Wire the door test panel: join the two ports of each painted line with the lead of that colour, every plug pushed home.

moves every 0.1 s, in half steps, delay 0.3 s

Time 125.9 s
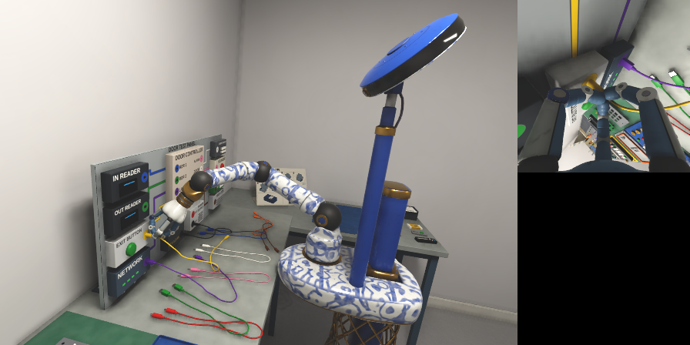C513 R415614470440577478577548459000t500494631i509503636m492503636e505572545

hold
Rm528485473
R488504507t500508492i478489479m522488479
Rt500498498i492498490m507497490
R492498508t500489501i505505496m494505496
R496492508t500487502i508507497m491507497
R511478511t500487504i510507499m490507499
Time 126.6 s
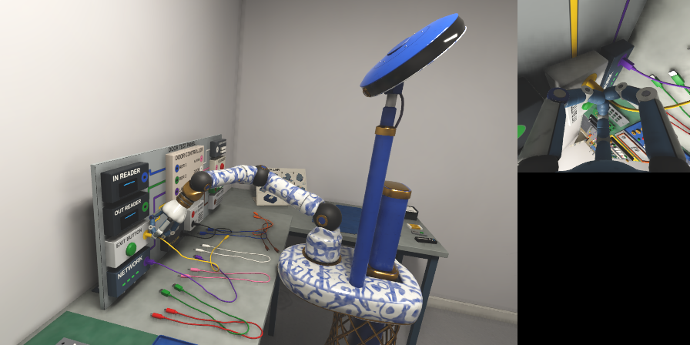C513 R415614470440577478577548459000t500494631i509503636m492503636e504573546

R523462515t500487504i507504501m493504501
R557470515502510498500t500491503i502501501m498501501e527468521
R595482517506524496500t500499500e539454524
R610496534510536495500t500502499e547444519
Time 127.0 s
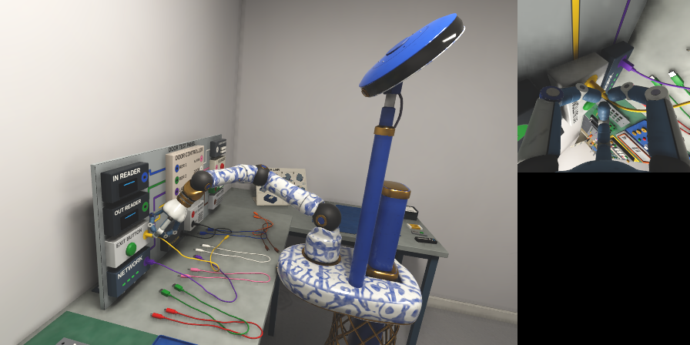C513 R416611472439576478577549458021t500482632i516509632m484510632e507571548

R607510556512546493500t500504499e549442515
R598522573512554491500e544446508
R589526583513558489500e536454502
R579532590513560487500e528466498
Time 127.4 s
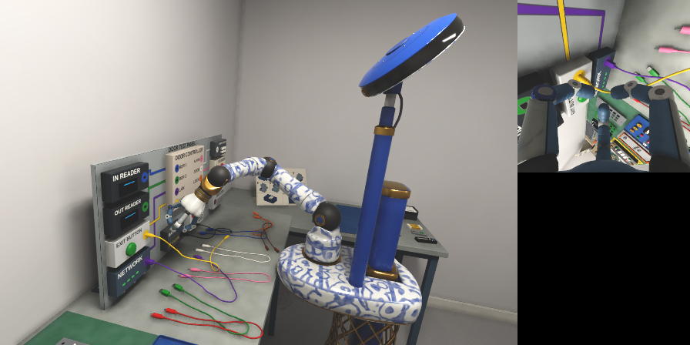C513 R435609478438578494568550446024t500479633i517510633m483510633e517560553

R571536594511562485500e522474499
R564538599511562485500e516482499
R558540601509564483500e510492503
R554544603507564484500e506502508
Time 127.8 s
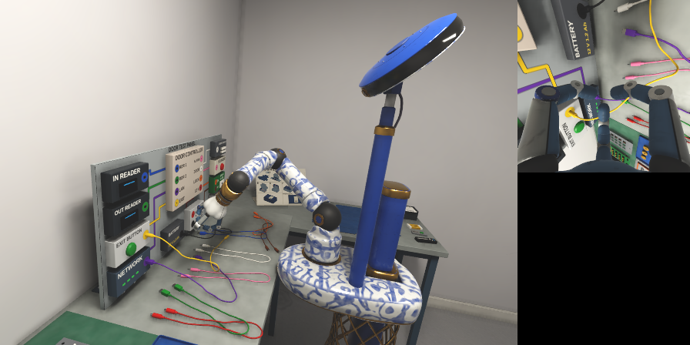C513 R454615497447581525543551426023t500481633i517510633m483510633e524552554

R548548604505564484500e507510516
R542552606503562482500e505520522
R534556608503560482500e504528528
R520562609501558484500e500538530
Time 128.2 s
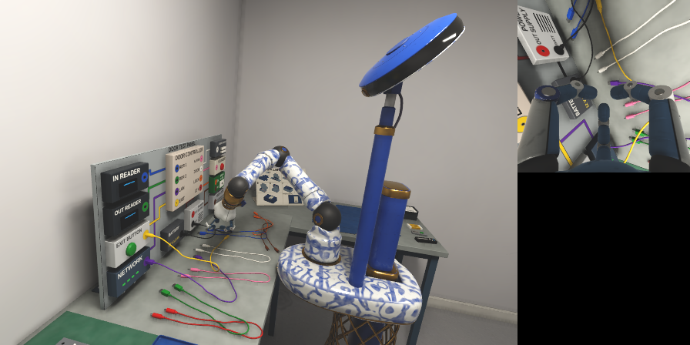C513 R466624520473584548512552415023t500481633i517510633m483510633e526552556

R506568606499552488500e494548528
R485564591499544490500e479554519
R464556570500536492500e464558506
R458542542500522494500
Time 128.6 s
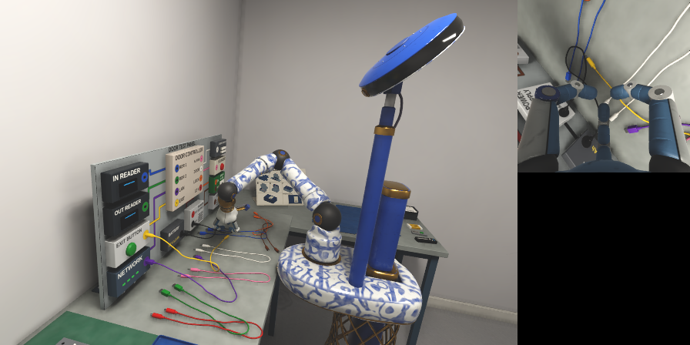C513 R473637543506585552481552417023t500481633i517510633m483510633e526560563

R465524520
R480510507
hold
R498500500
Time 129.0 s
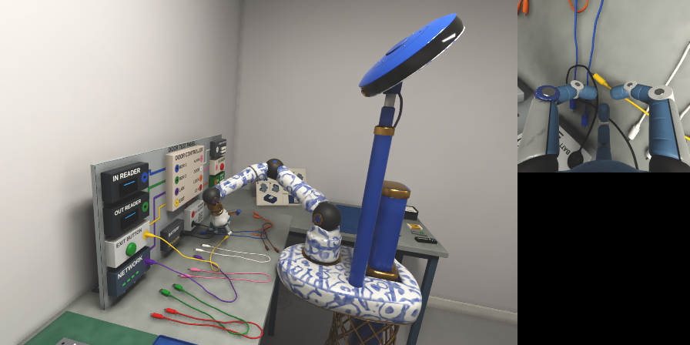C513 R467648556523585548466553423023t500481633i517510633m483510633e520570563

hold
hold
R504510506500498502500
R509524514500496502500
R513538521500492500500
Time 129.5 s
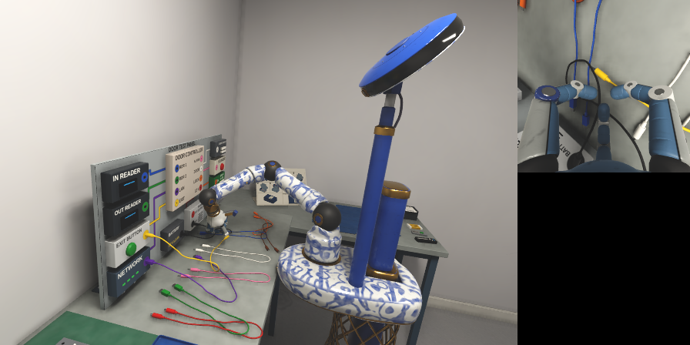C513 R465648556522585549466553423023t500481633i517510633m483510633e519570562

R513544523498490500500
R511542517
R507534510500496500500e505520512
R504524504
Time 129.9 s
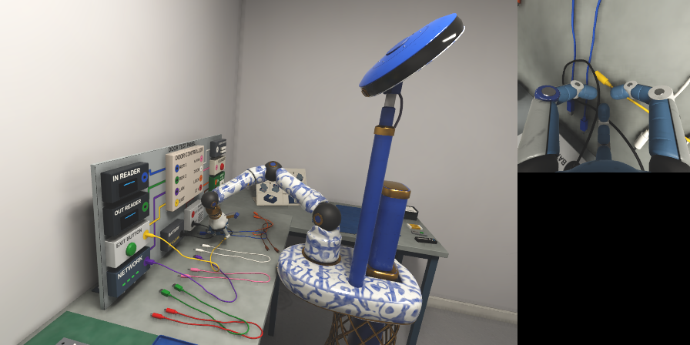C513 R467655560519585549469553421023t500481633i517510633m483510633e521572565

R502514502
R502512502
Rt500502500i496499501m504499501
Rt500499500
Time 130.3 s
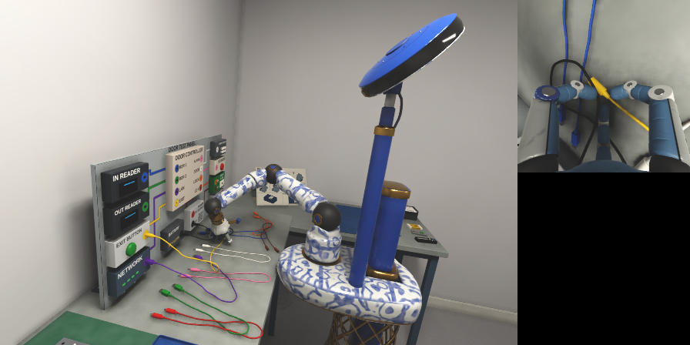C513 R468660561518585550471553420022t500481633i516509632m483509632e522575567

Rt500499500
Ri500502500m505500500
Rm505500500
Rm505500500
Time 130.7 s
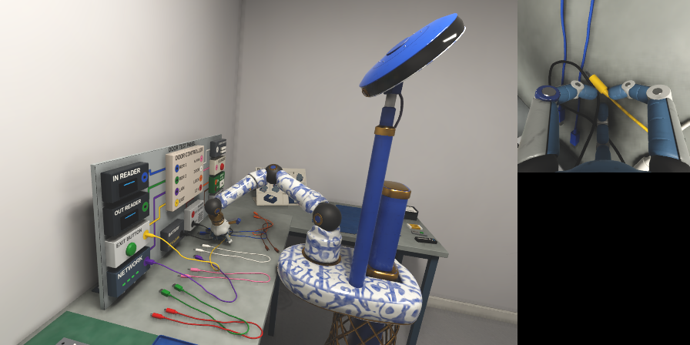C513 R468661561517585549471552420018t500481633i515507632m485506632e522575567

Rm505500501
hold
Rm505500500
Rm505499500
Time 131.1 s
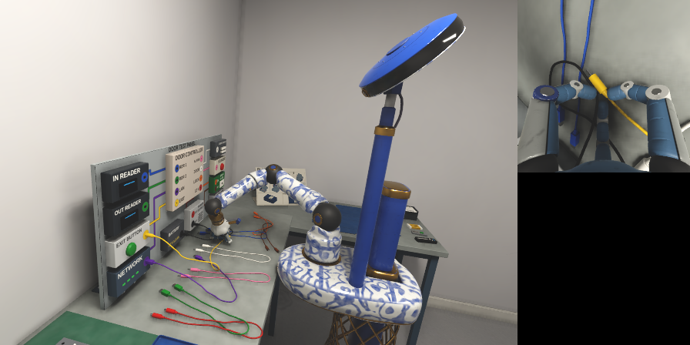C513 R468661561517585549471552420015t500480632i514506631m489504632e522575567

Rm505499500
Rm505499500
Ri501503502m505499500
Rm505498500
